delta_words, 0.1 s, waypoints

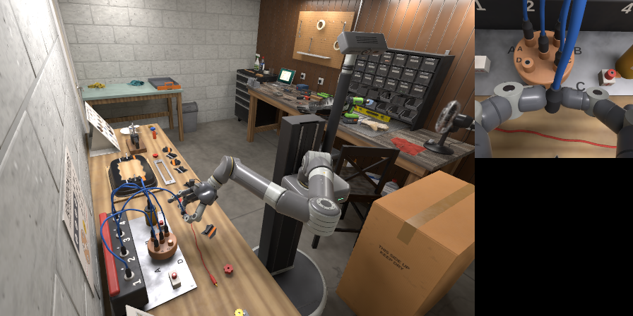R -184 714 757, -66 67 -34, -46 0 89, 10, tips 0 -18 156, 30 95 177, 0 15 159, -30 97 176. Base. Camera 867, 3 49 87, 100 -5 0

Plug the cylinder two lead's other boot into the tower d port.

R left 1 up 7 near 13 tipnear 1 cw 5 tipleft 2 close 10t500515491i500500500m500474484r500499500 B501500500
